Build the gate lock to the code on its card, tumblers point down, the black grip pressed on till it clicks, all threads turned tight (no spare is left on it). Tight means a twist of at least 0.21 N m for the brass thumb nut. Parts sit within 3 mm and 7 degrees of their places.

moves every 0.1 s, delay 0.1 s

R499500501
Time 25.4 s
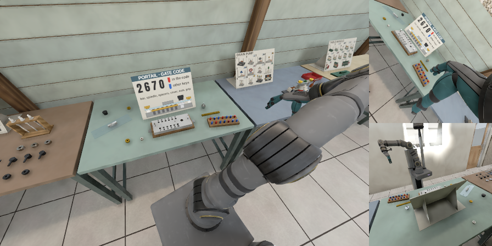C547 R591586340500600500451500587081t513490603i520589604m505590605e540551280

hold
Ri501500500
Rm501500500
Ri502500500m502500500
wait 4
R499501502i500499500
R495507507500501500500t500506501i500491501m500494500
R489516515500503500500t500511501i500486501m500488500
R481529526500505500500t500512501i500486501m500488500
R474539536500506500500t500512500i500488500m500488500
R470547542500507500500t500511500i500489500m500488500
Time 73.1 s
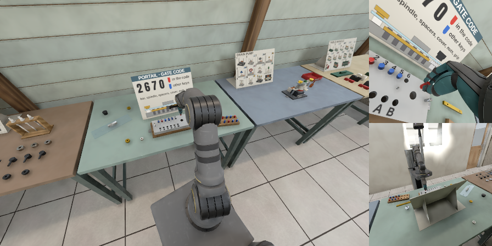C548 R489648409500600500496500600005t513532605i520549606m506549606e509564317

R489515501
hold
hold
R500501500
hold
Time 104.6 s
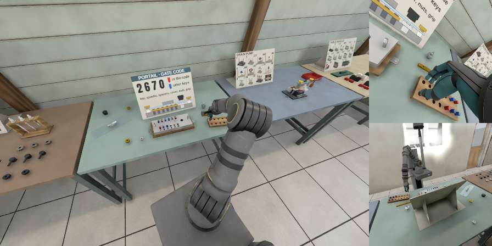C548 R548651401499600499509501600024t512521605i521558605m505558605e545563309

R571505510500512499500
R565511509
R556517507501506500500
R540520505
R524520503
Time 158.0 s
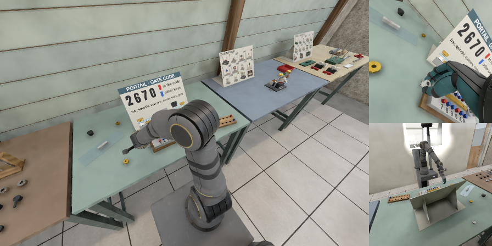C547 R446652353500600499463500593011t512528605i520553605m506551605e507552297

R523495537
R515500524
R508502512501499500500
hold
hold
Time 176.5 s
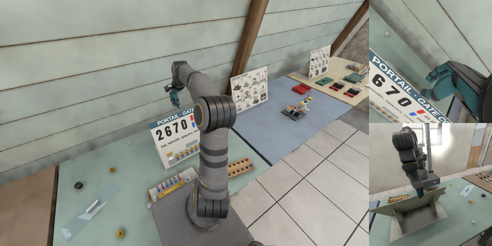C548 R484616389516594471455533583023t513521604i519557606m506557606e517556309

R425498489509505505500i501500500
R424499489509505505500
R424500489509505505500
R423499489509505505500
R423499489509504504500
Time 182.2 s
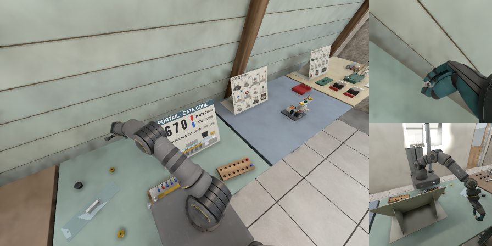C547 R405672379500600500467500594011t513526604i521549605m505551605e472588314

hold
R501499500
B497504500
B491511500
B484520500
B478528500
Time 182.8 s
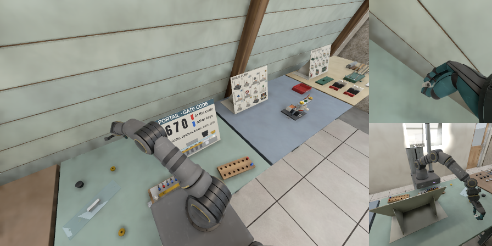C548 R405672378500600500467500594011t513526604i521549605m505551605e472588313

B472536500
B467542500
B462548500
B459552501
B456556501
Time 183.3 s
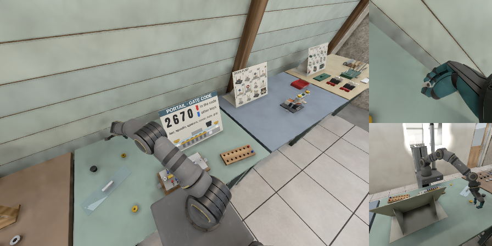C548 R405672379500600500467500594011t513526604i521549605m505551605e472588313

B454558500
B453559500
B454558500
B456556501
B458553500
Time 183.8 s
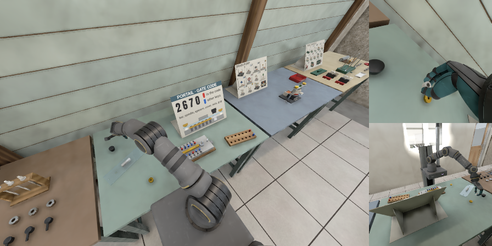C547 R405672379500600500467500594011t513526604i521549605m505551605e473588314

B461549500
B466543500
B471536501
B477529501
B483521500
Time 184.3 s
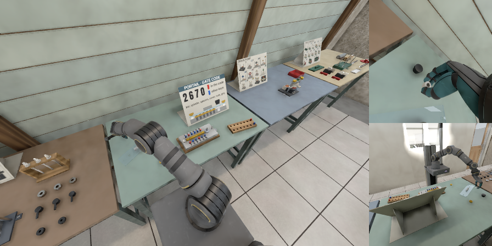C547 R406672379500600500467500594011t513526604i521549605m505551605e473588314

B490513500
hold
hold
hold
hold
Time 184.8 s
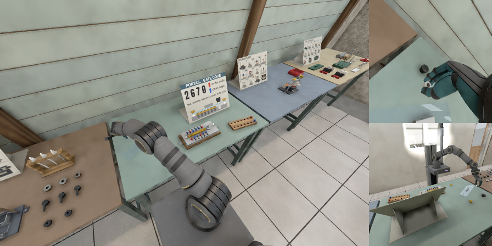C548 R405672379500600500467500594011t513526604i521549605m505551605e473588313

hold
R512499505500501500500
R524499510500502500500
R539498515500503500500
R549497518500503500500
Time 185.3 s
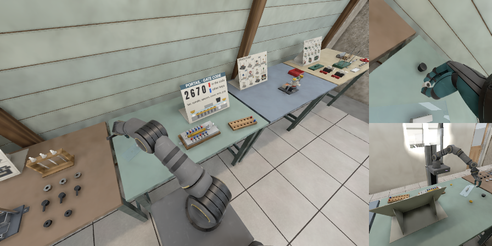C547 R410672381500600500468500595011t513526604i521549605m505551605e474585314

R560497522500504500500
R567496524500505500500
R573497525500505500500
R575496525499506500500
R575497524499505500500
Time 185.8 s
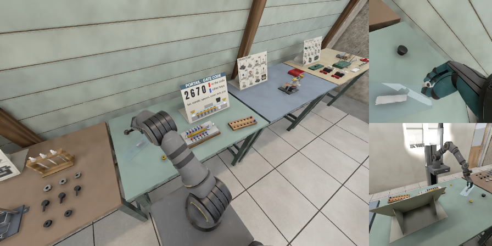C547 R435671390499600501474499597011t513526604i521549605m505551605e483576316

R576497524499506500500
R576497523500505500500
R576497522500506499500
R576497521500505499500
R577497520500506499500
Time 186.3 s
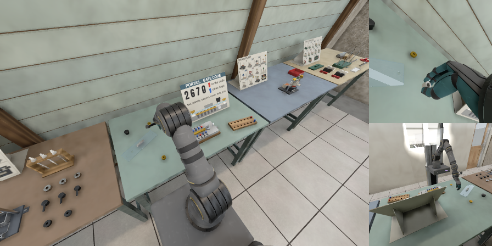C548 R464669398500600500481500598011t513526604i521549605m505551605e495570319

R578497518500505500500
R577497517500505500500
R578497515500505500500
R578497513500506500500
R578497511500506500500
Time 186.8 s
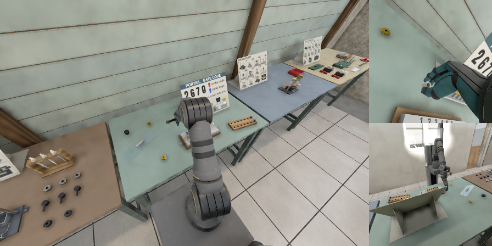C548 R495669405500600500488500599011t513526604i521549605m505551605e513568323

R578496508500505500500
R579497506500505500500
R579497505500505500500
R579497504500506500500
R578497504500506500500e561514488
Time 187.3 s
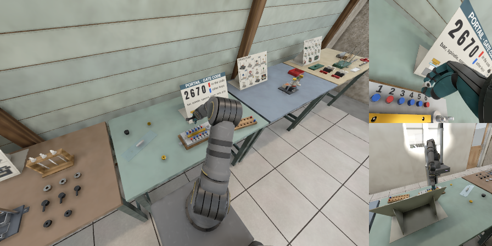C548 R525667407500600500495500600011t513526604i521549605m505551605e535569322

R575499503500506500500e558517487
R569500503500505500500e552519487
R555502502t500506498i499495498m500497499e539517490
R538504501
R521504500
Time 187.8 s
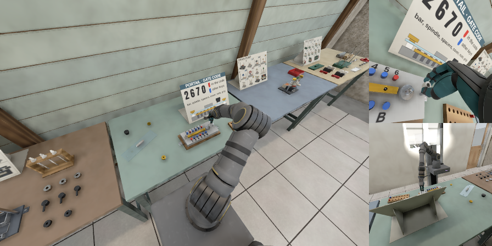C548 R550668408500600500501500600011t513526604i520548605m505551605e553576318

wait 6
R499500500
hold
hold
hold
R498502501
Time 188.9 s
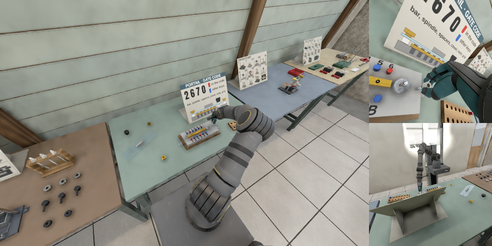C548 R552669408500600500501500600011t512525604i520548605m505550605e555577318

R498506502
R497516502
R498525502
R499527501
R499524500t502507499i499497499
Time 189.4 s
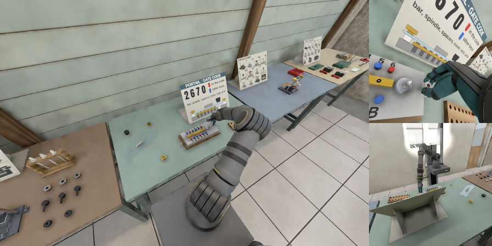C548 R551675409500600500501500600011t512526604i520548605m505550605e553580321

hold
R499507500
hold
R500501500
hold
hold
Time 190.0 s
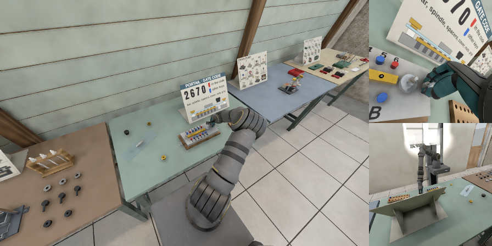C548 R551678409500600500501500600011t513526605i520548605m505551605e553581322

R499499500t501503499i499498499m500498499
Rt499500500i500499500m500500501
Rt500499500i500501500m500501500
Rt500498500i500502500m500502500
R500499500t500498500i500503500m500502499
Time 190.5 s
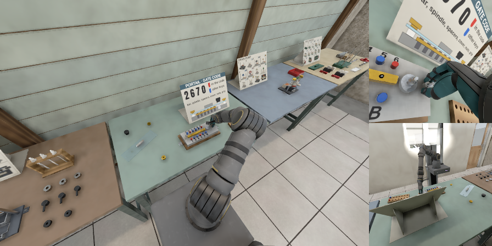C548 R551678409500600500501500600014t512524605i520549605m505552606e553581322

R500497500t500497500i500503500m500503500
R500492500t500495500i500508500m500506500
R500486500t500496500
R500480500t500498500i500506500m500504500
R497476499
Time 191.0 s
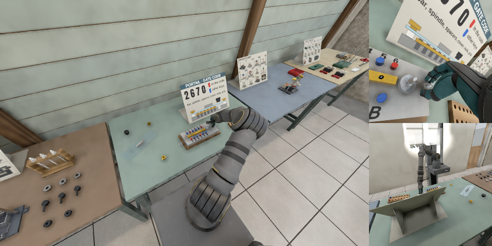C548 R551676409500600500501500600025t512520605i520557605m506558605e553580321

R484476496
R468478492500499500500
R452484488500493500500
R444490485500486500500
R437495482499482500500
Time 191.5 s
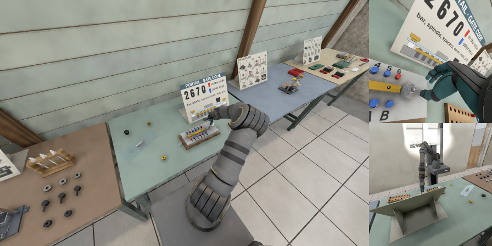C548 R542668406500600500498500600027t512519605i520559605m506559605e547572318

R433497481499481500500
R429499480499482500500
R427499480500483500500
R427500479500484501500
R427500479500484501500
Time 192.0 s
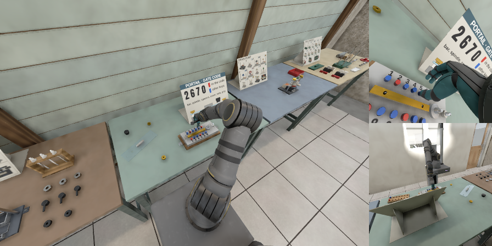C548 R516667399501600500474500597027t512519605i520559605m506559605e537567318

R428500479500484501500
R428500480500484500500
R427500480500484500500
R427500480500484500500
R427500479500484500500
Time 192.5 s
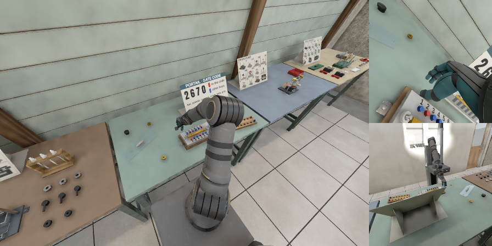C548 R487667391500600500454500589027t512519605i520559605m506559605e524564319

R428500479500484500500
R428500480500484500500
R428500480500484500500e477509507
R427500480499484501500e479512509
R428500480500484501500e481515512
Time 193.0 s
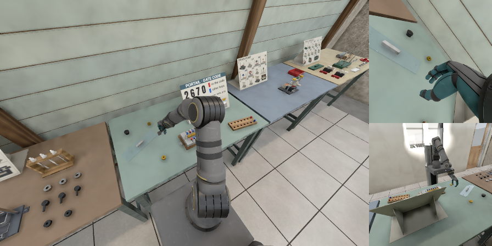C547 R459667383500600500436500577027t512519605i520559605m506559605e513566321

R431501481500482501500e485520516
R436505482500480500500e488525520
R443512484500484500500e480526516
R450519486e470523509
R463522490
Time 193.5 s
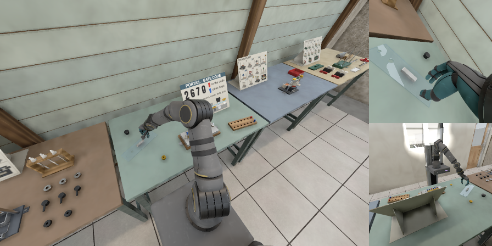C548 R434669376501600500420501560027t512519605i520559605m506559605e506575327

R478521494
R491514497
hold
hold
R500501500
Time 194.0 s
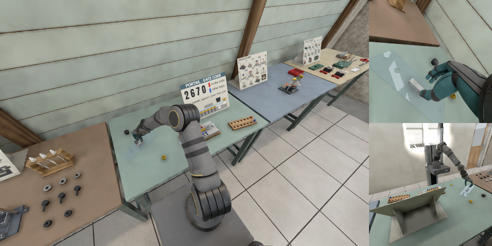C548 R426675374500600500419500559027t512519605i520559605m506559605e499578327

hold
hold
R498506503
R496512504
R496521504
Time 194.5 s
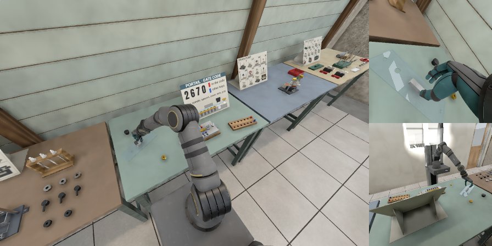C547 R426677374500600500419500559027t512519605i520559605m506559605e498579328

R497525502
R500525501
R500520500
R501513501
hold
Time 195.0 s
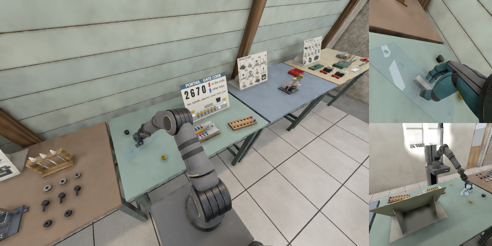C548 R425685375500600500419500559027t512519605i520559605m506559605e493584328

hold
hold
hold
R500499500t500506500i500496500m500495500
hold
Rt500506500i500496500m500495500
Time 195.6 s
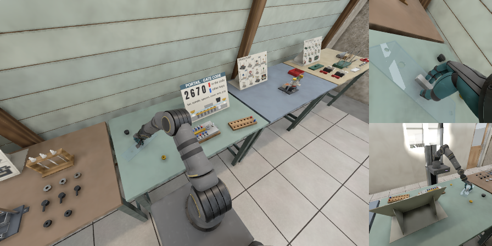C548 R425686375500600500419500559020t512523605i520556605m506556605e493584328

Rt500505500i500496500m500495500
Rt500505500i500496500m500495500
Rt500505500i500496500m500495500
Rt500500499i500496500m500494499
Rt500500499i500495500m500499499
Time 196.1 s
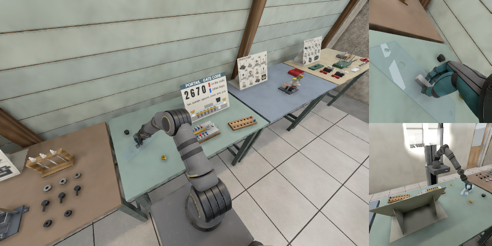C548 R425686375500600500419500559011t512527605i521551605m506551606e493584328

Rt501507498i499499499m500497498
Rt501515496i499497499m499495498
Rt502522493i498495498m499492497
Rt502522492i498492497m499490496
R500495500t502520493
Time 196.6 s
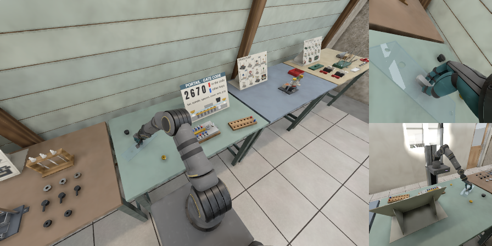C548 R425686375500600500419500559009t512529604i520551605m505551606e493584328

R500487500t502519493
R501474500i499491497
R501460500
R501456500
R501461500
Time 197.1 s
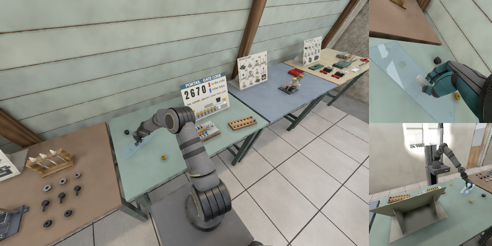C548 R425676375500600500419500559009t512529605i520551605m505550606e498580328

R501473500
hold
hold
hold
hold
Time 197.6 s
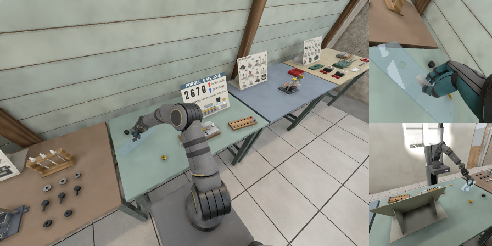C548 R425670375500600500419500559009t512529605i520551605m505550606e501577327

hold
B503504500
B510514500
B519526499
B525535499
B525534499
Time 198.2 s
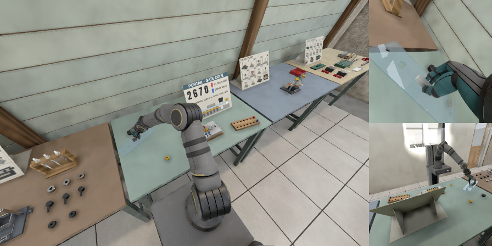C548 R425670375500600500419500559009t512529605i520551605m505550606e501577327

B518525499
hold
hold
hold
hold
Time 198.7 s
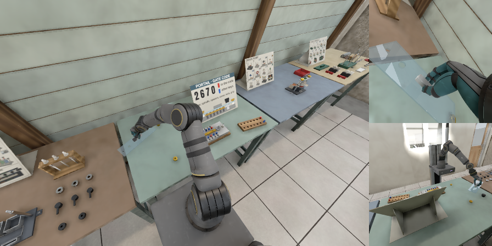C547 R425670375500600500419500559009t512529605i520551605m505550606e501577328

hold
hold
hold
R504499500500504500500
R506499499500508500500
R509498499500511500500
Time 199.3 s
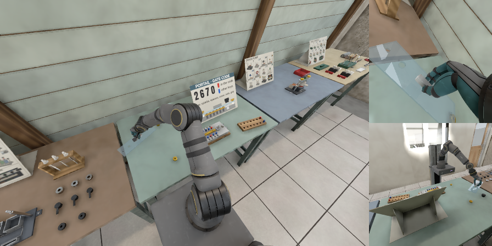C548 R425670375500600500420500560009t512529605i520551605m505550606e500576326

R510498499500513500500
R511498500500513500500
R511498499500514500500t501518493m499489495
R514498499500517500500
R516498499500521500500
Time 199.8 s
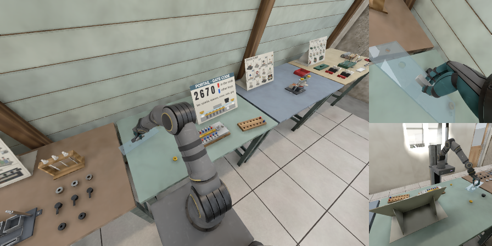C548 R429670374500600500431500573009t512529605i520551605m505550606e493571318

R519497500500524500500
R520496500501526500500
R522496500501526500500
R522496500501527500500
R522496500500527500500
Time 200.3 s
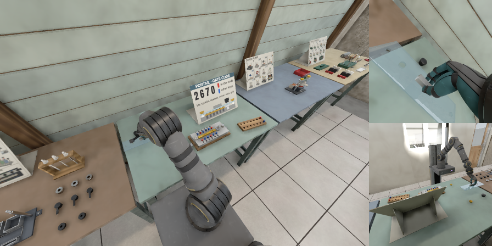C547 R436669374500600500458500591009t512529605i520551605m505550606e482568305

R522497500500527499500
R523498500500526499500
R523498500500526499500
R524498501500526500500e495500492
R524498501500527500500e497500495
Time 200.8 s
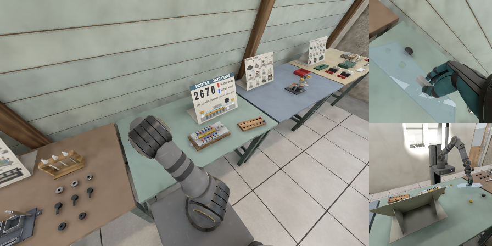C547 R445668374500600500492500600009t512529605i520551605m505550606e478568298

R525498501500527500500
R524498501500527500500
R525498501500526499500
R525498502500526499500
R526498502500526500500
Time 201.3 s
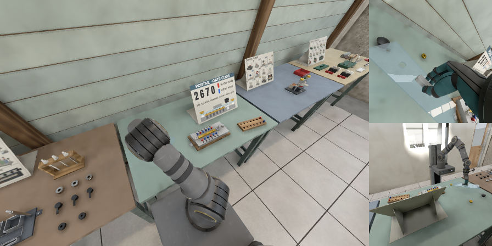C547 R454668374500600500528500596009t512529605i520551605m505550606e477568298

R526498502500526500500
R527498502500527500500
R528498503500527500500
R528498503500527500500
R528498503500526500500t500518493
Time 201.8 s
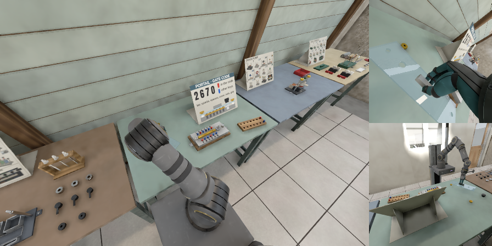C547 R465668375500600500560500580009t512529605i520551605m505550606e477569299

R529498503500526499500
R530498504500526499500
R530497504500526500500
R531497505500526500500
R531497505500526500500
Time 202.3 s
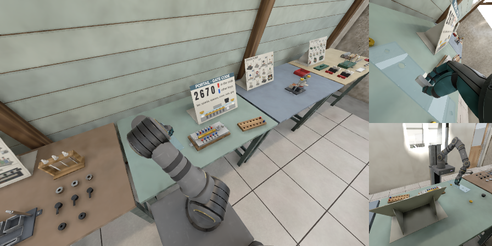C547 R476667376500600500584500554009t511529604i520551605m505550606e477571303

R532498506500527500500
R533498506500527500500
R535498507500527500500
R536498507499526500500
R537498507499526500500
